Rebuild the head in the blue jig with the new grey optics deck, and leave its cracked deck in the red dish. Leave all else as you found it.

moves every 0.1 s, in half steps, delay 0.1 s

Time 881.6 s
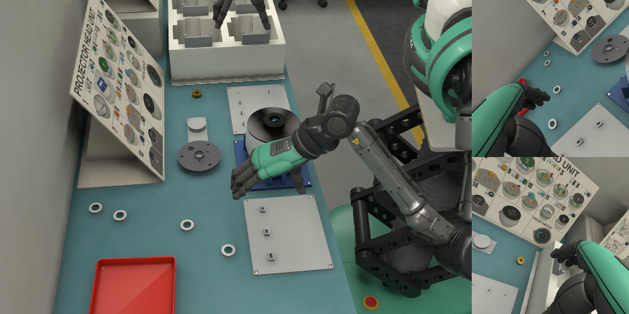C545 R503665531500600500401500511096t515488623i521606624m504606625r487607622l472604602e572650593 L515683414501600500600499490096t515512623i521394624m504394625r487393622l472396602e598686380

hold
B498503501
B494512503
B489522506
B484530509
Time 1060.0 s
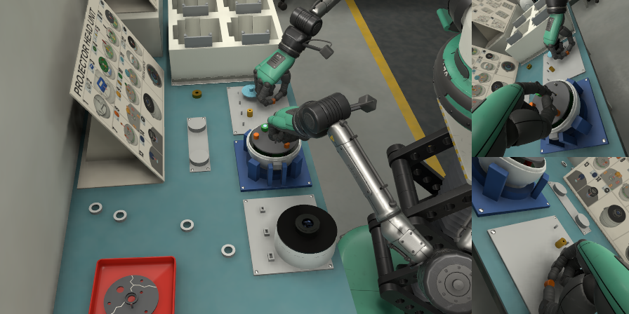C545 R523716519500600500418500443001t517534606i519557609m507543574r490540566l478539559e605643584 L529689446498600504539505408000t533422595i529390621m505460564r490463559l478462555e581677360

Rt502515491i503486490r500500497l501500497
Rt502516490i503486490m500500497
R500496500t503518490i504483489m500500497r500500497l501501497 L502502499
R500480500m500500497r500500497 L506514498
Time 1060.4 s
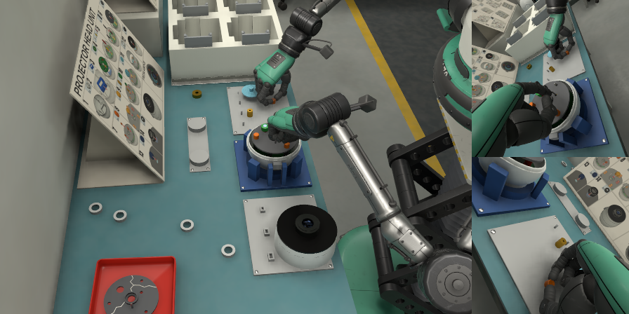C545 R523716519500600500418500443000t517535605i519557608m507544570r490540563l479539556e605643584 L529689446498600504539505408000t533422595i529390621m505460564r490463559l478462555e582677359

R500458500m500500497l500500498 L507526496
R500432500m500500497r500500497l500500498 L505530496
R499412498 L503528497
R499404483m500500497r500501497l500501498e497474503 L502524499
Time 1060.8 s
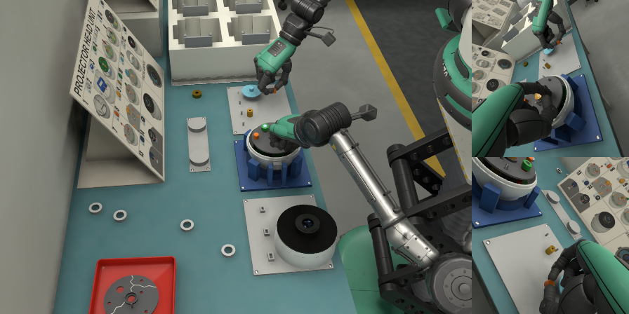C545 R523702519500600500418500443000t517535606i518557608m507544567r490540559l479540554e607639585 L530695445498600505539505408000t533422595i529390621m505460564r490463559l478462555e585678358

R501412463500498500500 L502522499
R501446432502496499500 L500522500
R499480405m500501498r499501499l500501499 Li500503501
R497498393500496500500 Li500504502
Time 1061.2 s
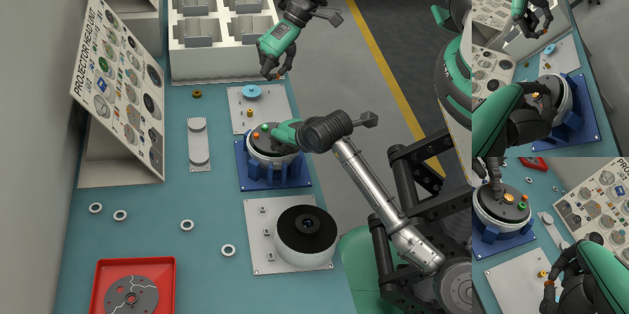C545 R524690504500600501419500441000t517535606i518557608m507544564r490541557l478541552e598639582 L530696445497600508539508408000t533422595i529387620m505460564r490463559l478462555e587679357

R497500393
R500500393500496500500m500501499r500501499l500501499e418518451 Li500504502
R499500399e422514447 Li500505502
R499502418498498501500e439512452 Li500506502
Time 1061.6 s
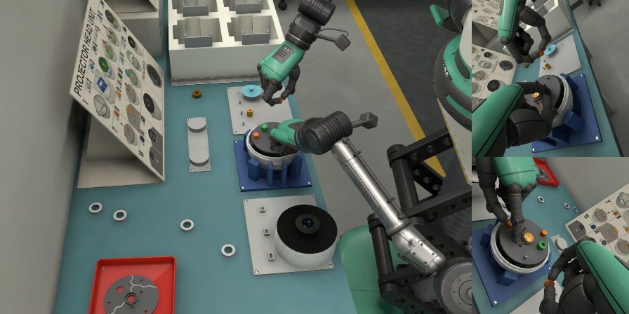C545 R523690481500600501420501439001t517535606i518557608m507545563r490542556l478542551e581643572 L530696445497600508539509408000t533422595i529388620m505460564r490463559l478462555e587679357

R499502439498498501500 L501516502
R499500467 Li500507503
hold
hold
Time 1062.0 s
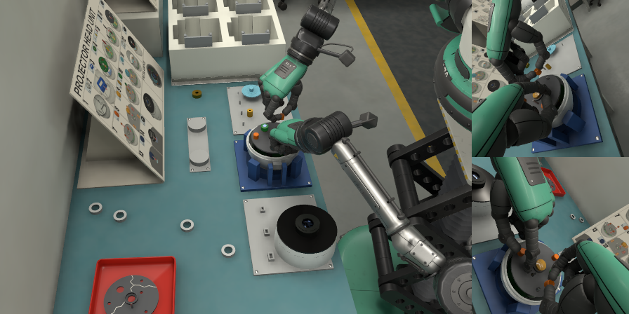C545 R523690472500600501421500439001t517535606i518557608m507545563r490542556l478542551e575645567 L530696445497600509539509408000t533422595i529388621m505460564r490463559l478462555e587679357

Li500507503
Li500508503
hold
R497502503
hold
Li500508503
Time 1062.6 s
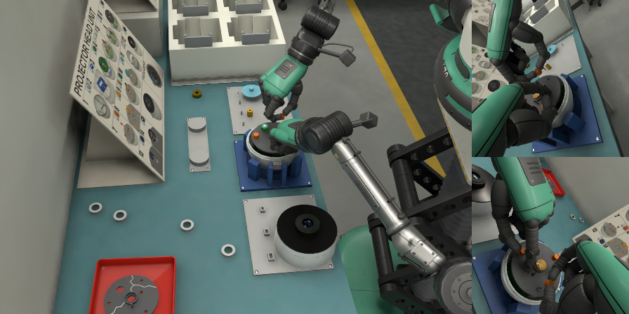C545 R523690473499600500421500439001t517535606i518557608m507545563r490542556l478542551e575645567 L530696445497600509539509408000t533422595i529389621m505460564r490463559l478462555e587679357

Li500509503
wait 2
R501514502
R503528500 Li500509503
R503526500
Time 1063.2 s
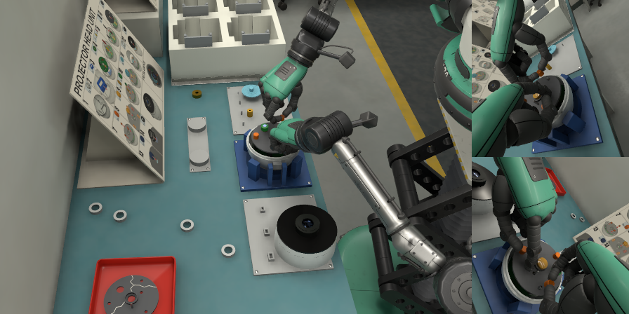C545 R524694473500600500421500439001t517535606i518557608m507545563r490542556l478542551e575646567 L530696446497600509539509408000t533422595i529389621m505460564r490463559l478462555e587679357

R500516500 Li500510503
R498508501
R498504501
hold
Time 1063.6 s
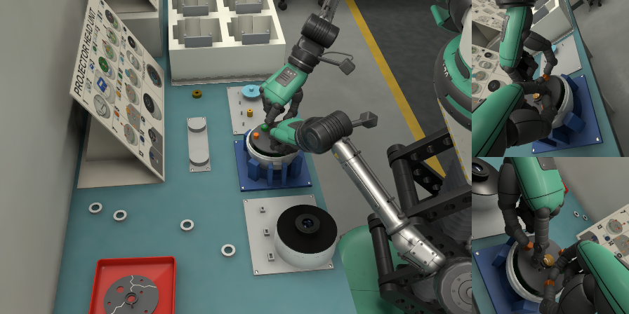C545 R524695473499600500421500439001t517535606i518557608m507545563r490542556l478542551e576647567 L530696446497600509539509408000t533422595i529389621m505460564r490463559l478462555e587679357

hold
R498508501
R498516501 Li500511503
R498518501
R498522501
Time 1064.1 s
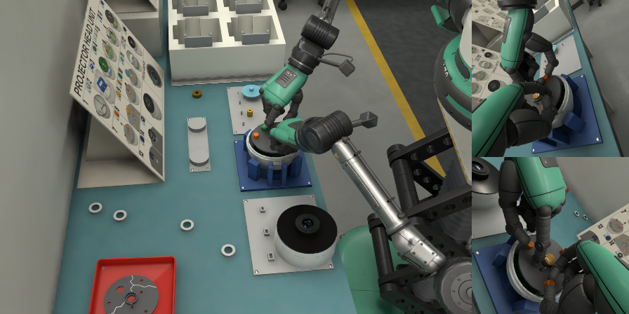C545 R524696473499600500421499439001t517535605i518557608m507545563r490542556l478542551e576647567 L530696446496600508539509408000t533422595i529389621m505460564r490463559l478462555e587679357

R498522501500500497500 Li500511504
hold
R498520501
hold
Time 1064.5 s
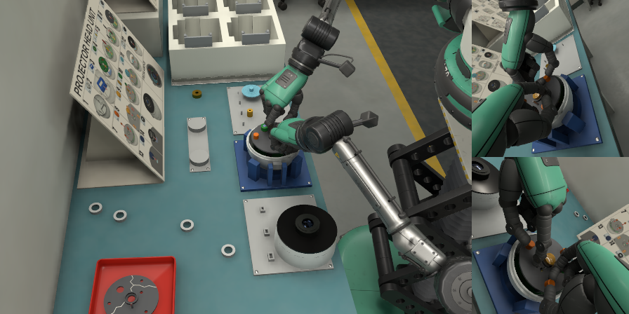C545 R524697473499600500421499439001t517535605i519557607m507545563r490542556l478542551e576648567 L530696446496600508539509409000t533422595i528389621m505460564r490463559l478462555e587679357

Li501512504
R498514501
R498506501
R498498501
R498494501
R498492501 Li500512503
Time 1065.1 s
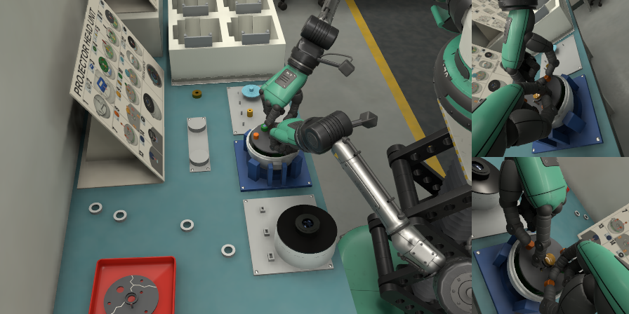C545 R524696473500600500421500439001t517535606i518557608m507545563r490542556l478542551e576647567 L529696446497600509539509408000t533422595i529390621m505460564r490463559l478462555e587679357

hold
hold
R498498501t502513492i503486491 Li499512504
R498502501t501505497i501495497
Rt500499500i500501500
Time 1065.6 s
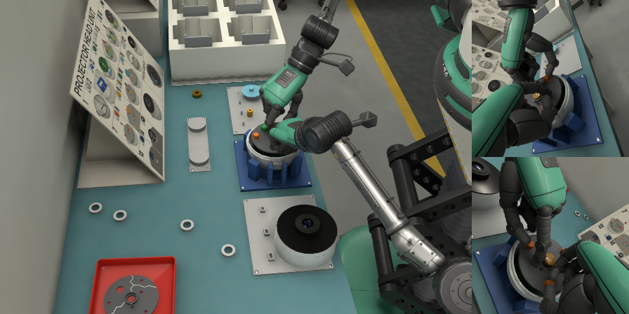C545 R524696473500600500421500439001t517535606i519557609m507545563r490542556l478542551e576647567 L530696446497600509539509408000t533422595i529390621m505460564r490463559l478462555e587679357

hold
Rt500498500i500502500 Li499513504
Rt500497501i500502500
Rt500493501i499507499m500499502r500499501l500499501
R498498501t500493501i499508499m500499505r500497503l501498504 L502516499
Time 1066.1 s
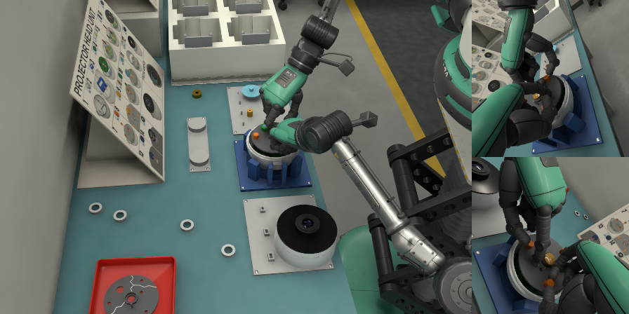C545 R524696473500600500421500439007t517531607i518561609m507545563r490542556l478542551e576647567 L530696446497600509539509408000t533422595i529390621m505460564r490463559l478462555e587679357

R495482504t500497499i499506499m500499506r500498506l500499503 L502502499
R492466515m500500506l501498505 L500486497
R477472545500502500500m499500506r500500503l500500503 L501462494
R464488572m499499505r500500502l500500503e535480533 L501446486i500508501
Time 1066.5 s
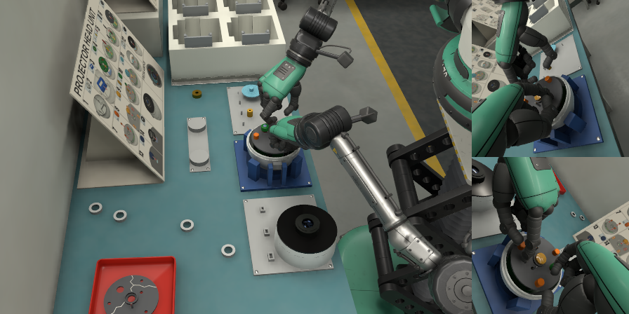C545 R521691478500600500421500439012t517528606i517567608m507544570r490540562l478540556e578645569 L530692445498600506539506408000t533422595i528401625m505460564r490463559l478462555e584677358

R458498587500504500500r500500502l500500502e539478535 L504456455i501494498
R456502591500506500500i500499500m500500502r500500502 L505476425i501490497
R455508590r500500502 L507492424i500488497
R457520583500504500500r500500502l501500501 L504496439i500493498
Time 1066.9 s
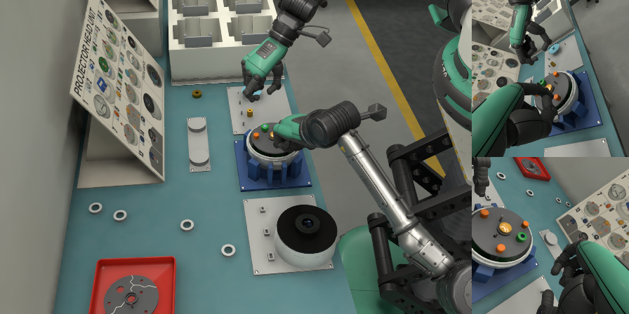C545 R512691497500600500419500441012t517528606i517566608m506543574r490540564l478540558e586642576 L531685432497600505539505408000t533422595i529394622m505460564r490463559l478462555e589671349

R469550560 L503500469
R484574534 L501500492
R494574515l500499501
R500556503
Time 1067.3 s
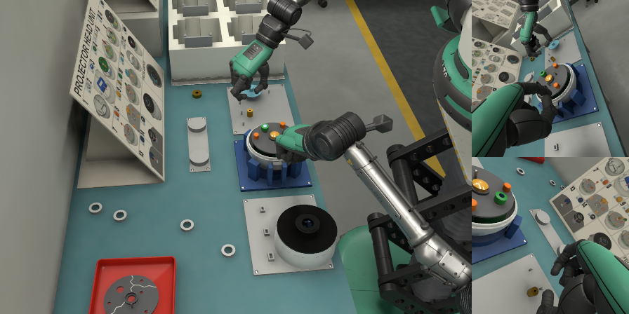C545 R508706506500600500418500442012t517528606i517566608m506544574r490540566l479539559e589645577 L531685428498600504539505408000t533422595i529391622m505460564r490463559l478462555e592669347

R502530499
hold
hold
hold
hold
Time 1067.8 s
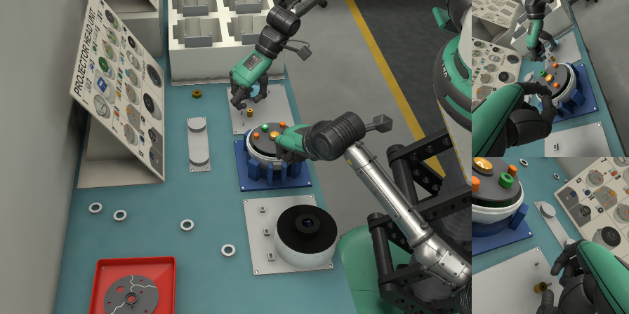C545 R508708506500600500418500443012t517528606i517566608m506544574r490540566l479539560e589647577 L531685428498600504539505408000t533422595i529390622m505460564r490463559l478462555e592669347

R500500497
hold
R502498499
hold
hold
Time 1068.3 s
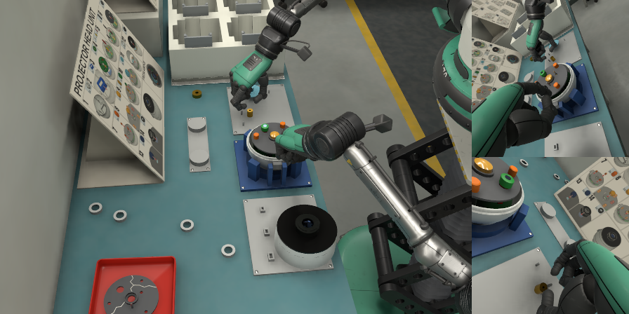C545 R508708506500600500418500443012t517528606i517566608m506544574r490540566l479539560e589647576 L531685428498600504539505408000t533422595i529390622m505460564r490463559l478462555e592669347

hold
R500512500
R500522500
R502526499
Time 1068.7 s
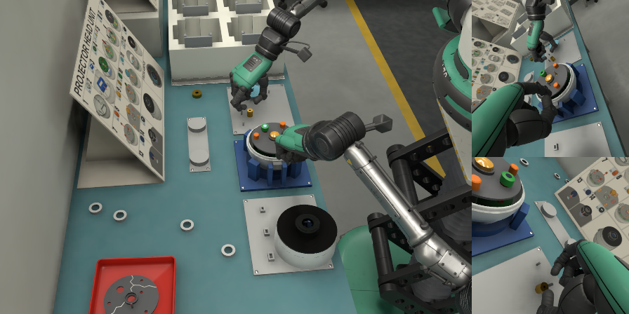C545 R508711506500600500418500442012t517528606i517566608m506544574r490540566l479539560e589647576 L531685428498600504539505408000t533422595i529390622m505460564r490463559l478462555e592669347

R501524502
R501514502
hold
hold
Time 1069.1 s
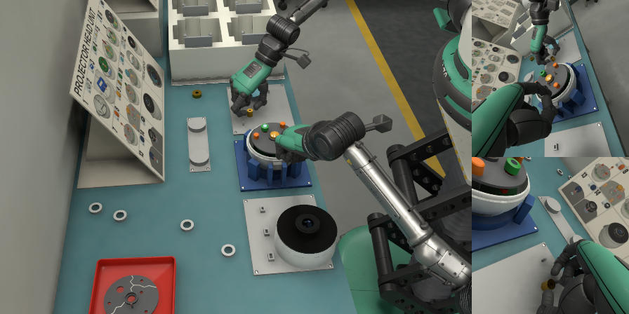C545 R508714506500600500418500443012t517528606i517566608m506544574r490540566l479539560e589649576 L531685428498600504539505408000t533422595i529390622m505460564r490463559l478462555e592669347

R500500500
Rt500502501i500497500
Rt500505500i500495500
hold
Rt500503500i501495500
Ri501495500
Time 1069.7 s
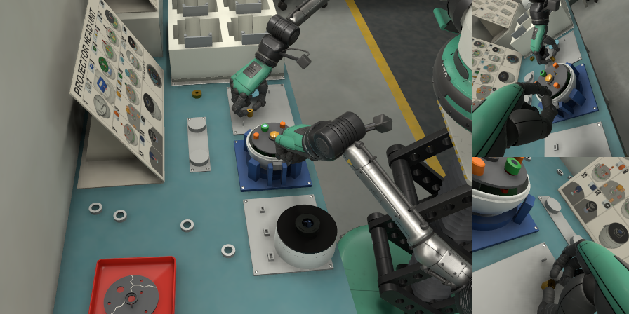C545 R508714506500600500418500443005t517533606i518561608m506544574r490540566l479539560e588649576 L531685428498600504539505408000t533422595i529390622m505460564r490463559l478462555e592669347

Rt500501500i501495500
Rt500502500i500495500
Ri500499500
Rt500502499i500497498m500500499l500500499
Rt501505497i501493496m500500497r500500497l501500497
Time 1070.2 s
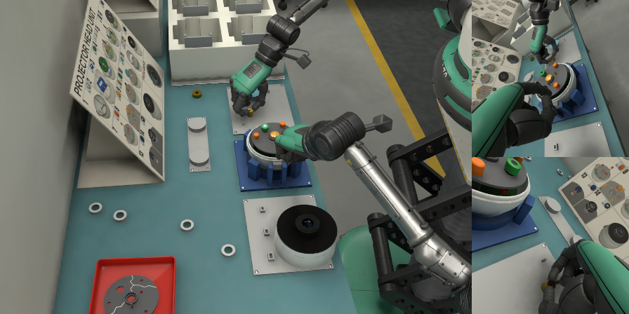C545 R508714506500600500418500443002t517534607i518558609m506544574r490540566l479539560e588649576 L531685428498600504539505408000t533422595i529390622m505460564r490463559l478462555e592669347

R500498500t501508495i502491494
R500482500m500500497r500500497e498486501
R500460500t501510495i502490494m500500497r500500497l501500497
R500432500t501509496m500500497
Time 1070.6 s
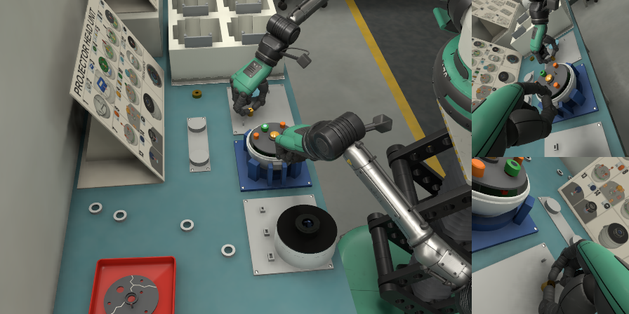C545 R508711506500600500418500443002t518534606i519557608m506544571r490540563l479539557e589646576 L531685428498600504539505408000t533422595i529390622m505460564r490463559l478462555e592669347

R502414499m500500497r500500497
R504404489m500500497r500500497l500500498
R510410474502496499500
R521440447502484499500m500500497r500501498l500501498
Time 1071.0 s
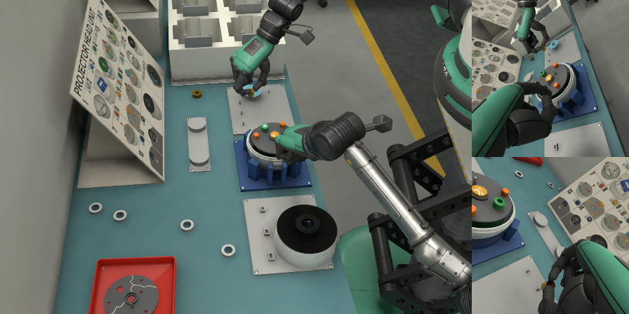C545 R509690503499600500419500442002t518534607i518557608m506544566r490539559l479539553e588641577 L531685428498600504539505408000t533422595i529390622m505460564r490463559l478462555e592669347

R531472422499472498500
R538492408499468498500e461502475
R540498404500468500500t500510495m500501498r499501499l500501499e456502469
R542500403500468500500e454508463
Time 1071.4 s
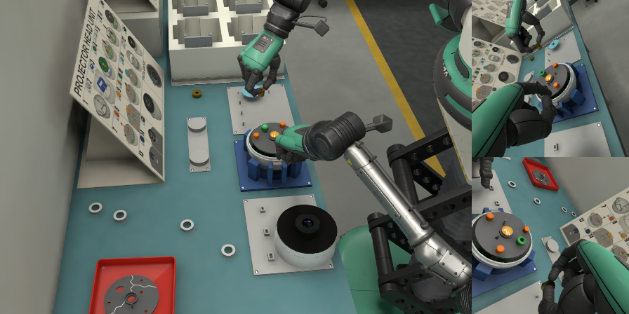C545 R515687487500600500432500427002t518534607i518557608m506544564r491540558l479540552e580641572 L531685428498600504539505408000t533422595i529390622m505460564r490463559l478462555e592669347

R540500407500470500500e454510460
R531500425500476500500r500501499l500501499e462508464
R522500445498482501500e474506472
R513500471
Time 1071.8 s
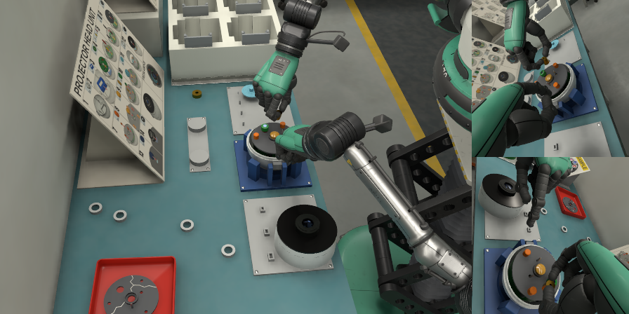C545 R523687469500600501448501415002t518534607i518557608m506545563r490541557l478541551e572643564 L531685428498600504539505408000t533422595i529390622m505460564r490463559l478462555e592669347

R505500491499498498500i502490495r500502499
hold
hold
R493498519500506500500
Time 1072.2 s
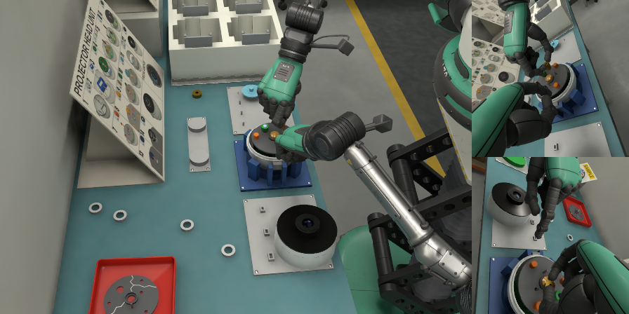C545 R524687466500600500450500413002t517534607i519557608m506545563r490543556l478542551e571643563 L531685428498600504539505408000t533422595i529390622m505460564r490463559l478462555e592669347

R483496542500514500500t501508495i502491495
R474496569500522500500i501492495
R468498587500528500500t500507496
R463500596500530500500
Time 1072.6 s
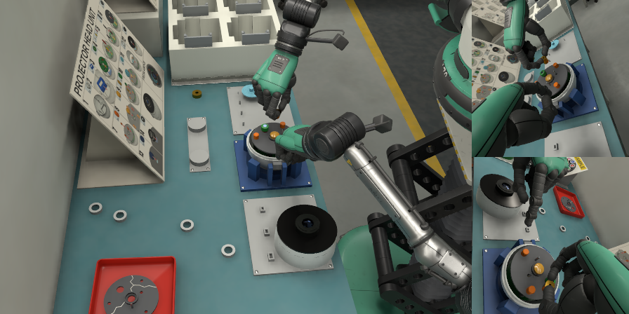C545 R519687477500600500439500420002t518534607i518557609m506545563r490543556l478542551e578642570 L531685428498600504539505408000t533422595i529390622m505460564r490463559l478462555e592669347

R461502594500532500500
R463506590500532500500i502493496e540486529
R467514582501530502500
R476542562501520502500
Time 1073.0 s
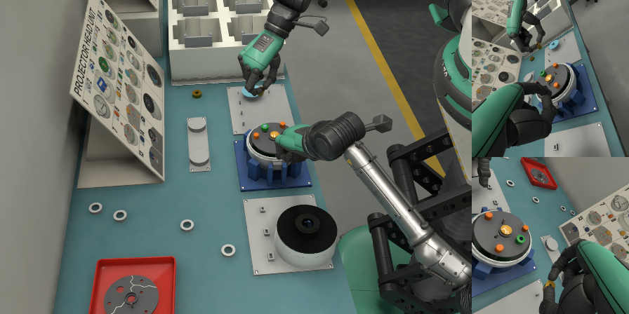C545 R511688498500600499422500437002t517534607i519557609m506545563r490543556l478542551e587640577 L531685428498600504539505408000t533422595i529390622m505460564r490463559l478462555e592669347

R487576537502510499500
R493590516t501506497
R498586504
R500568500
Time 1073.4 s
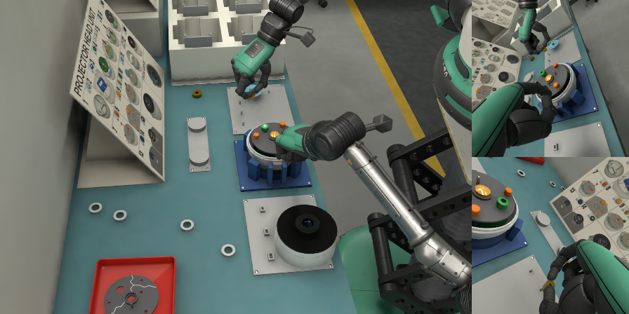C545 R509704505501600500418501443002t517534607i520557609m506545563r490543556l478542551e589646577 L531685428498600504539505408000t533422595i529390622m505460564r490463559l478462555e592669347

R502546499
R502530499
R502522499
R500512500
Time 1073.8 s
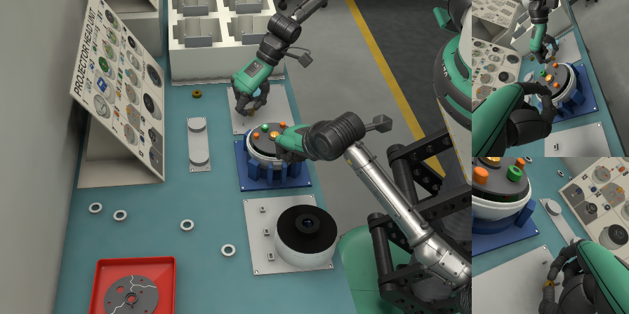C545 R509713505500600500418500443002t517534606i520557608m506545563r490543556l478542551e588648576 L531685428498600504539505408000t533422595i529390622m505460564r490463559l478462555e592669347

R503508500500500500500
hold
hold
R501504502t500505498i500495497
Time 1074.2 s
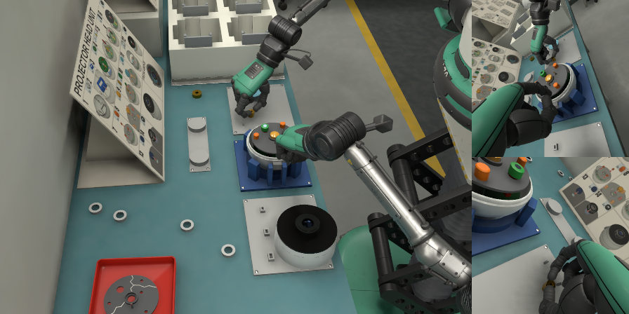C545 R509714505500600500418500443002t517534606i520557608m506545563r490543556l478542551e588648576 L531685428498600504539505408000t533422595i529390622m505460564r490463559l478462555e592669347

R501502502t500502499i500498499
R501500502t500499500i500501500
Rt500498500
Rt500497500i500502500
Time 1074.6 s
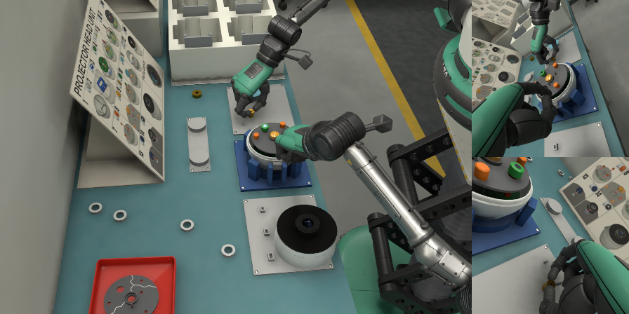C545 R509714505500600500418500443003t517534606i519558608m506545563r490543556l478542551e588648576 L531685428498600504539505408000t533422595i529390622m505460564r490463559l478462555e592669347

Rt500496500i500505500m500500501r500499501l500500501
Rt500494500i499508500m500499505r500498504l500499504
R500498500t500497500m500500506l500499503
R500488500i498504499m500500506r500498506l501498505
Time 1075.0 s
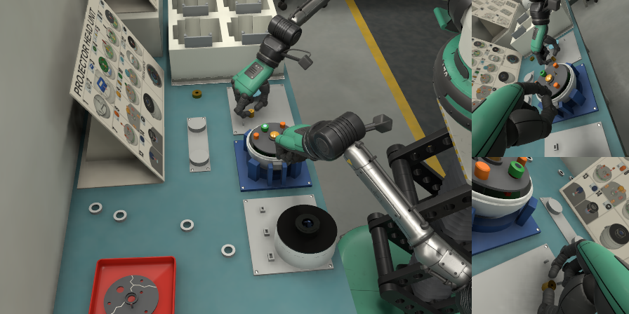C545 R509714505500600500418500443011t517528606i519564608m506544566r490542558l478541553e588648576 L531685428498600504539505408000t533422595i529390622m505460564r490463559l478462555e592669347

R500478500m500500506r500500504l500499503
R497474503i499500500m500499505r500500504l500500503
R494478505r500500502l500500502
R495486504r500500502
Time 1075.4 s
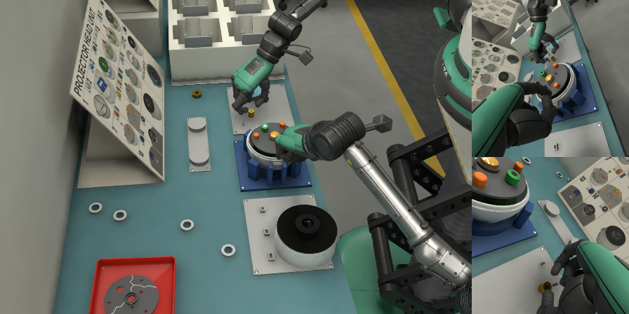C545 R508709505500600500418500443012t517528606i517566608m506544573r490541563l478540557e589647576 L531685428498600504539505408000t533422595i529390622m505460564r490463559l478462555e592669347

Rm500500501r500500502l501500501
Rr500500502l501500501
hold
R502502499l500499501e497494500
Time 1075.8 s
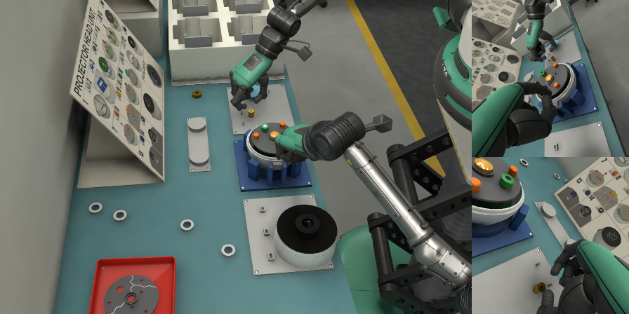C545 R508708506500600500418500443012t517528606i517566608m506543574r490541566l479540559e589647576 L531685428498600504539505408000t533422595i529390622m505460564r490463559l478462555e592669347

R503512497
R505520496
R503524497
R503522500
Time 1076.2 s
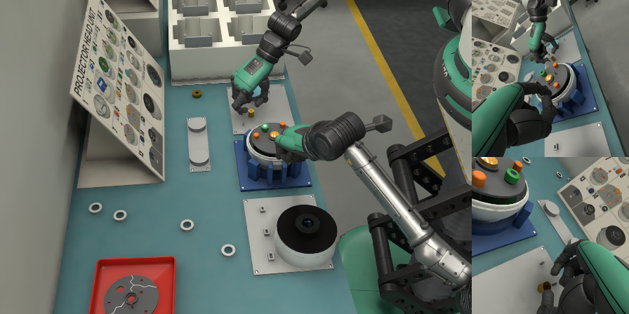C545 R508712505500600500418500443012t517528606i517566608m506543574r490541566l479539559e588647576 L531685428498600504539505408000t533422595i529390622m505460564r490463559l478462555e592669347

R501514502
R500504500
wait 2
Rt500503500i500497500
Rt501505500i501495500
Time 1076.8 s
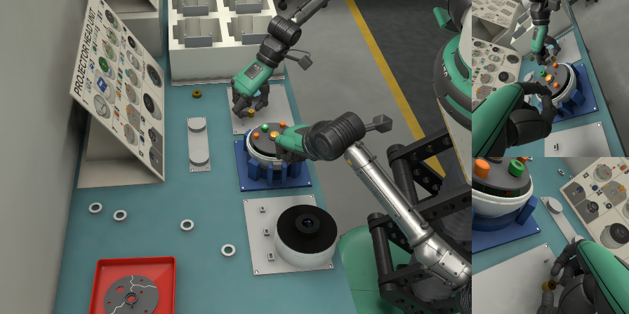C545 R509714505500600500418500443011t517528606i517566608m506543574r490541566l479539559e588648576 L531685428498600504539505408000t533422595i529390622m505460564r490463559l478462555e592669347

Ri501495500
Rt500503500i500495500
Ri501495500
Rt500501500i501495500
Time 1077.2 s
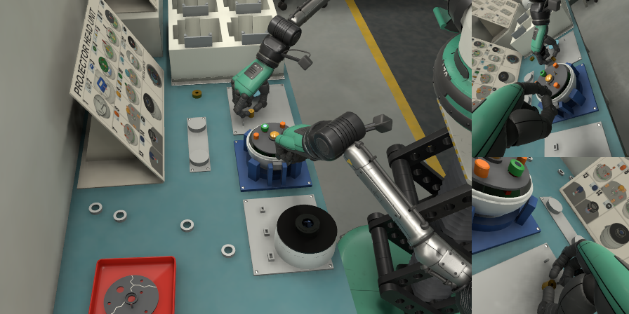C545 R509714505500600500418500443003t517533606i518559608m506543574r490541566l479539559e588648576 L531685428498600504539505408000t533422595i529390622m505460564r490463559l478462555e592669347

Rt500502500i501494500
Rt500500499i500498499
Rt500503498i500496497m500500498r500500498l500501499
Rt501506496i501494495m500500497r500500497l501500497
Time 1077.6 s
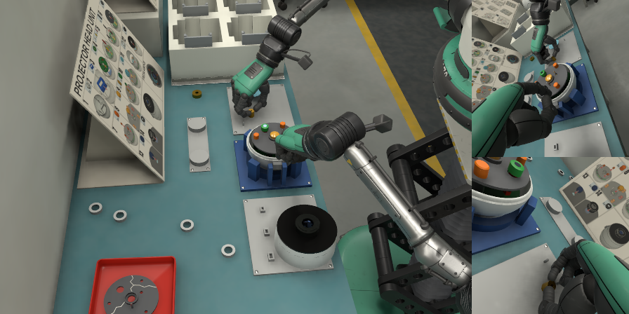C545 R509714505500600500418500443002t517533606i519557608m506543574r490541566l478539559e588648576 L531685428498600504539505408000t533422595i529390622m505460564r490463559l478462555e592669347

R500498500t501508496i501493495m500500497l501501497
R500482500t501508496i502491495m500500497r500500497
R500460500t500506497i502492496m500500497r500500497l501500498
R500434500t500503499i501494498m500500497l500500498
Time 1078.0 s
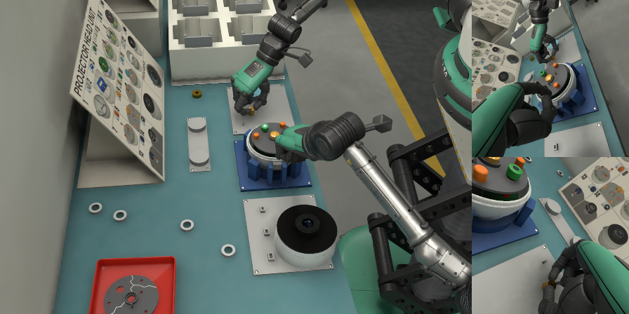C545 R508710505500600500418500443002t518534606i519557608m506544570r490541562l479540556e589647576 L531685428498600504539505408000t533422595i529390622m505460564r490463559l478462555e592669347

R502414499m500500497r500500497l500500498
R504404489t500504498i501494497m500500497l500500498
R511410475500496500500t500505497i501493496m500500497r500500497l500501498
R520440449500484500500t500506497i501493495m500500497l500501498e480482491
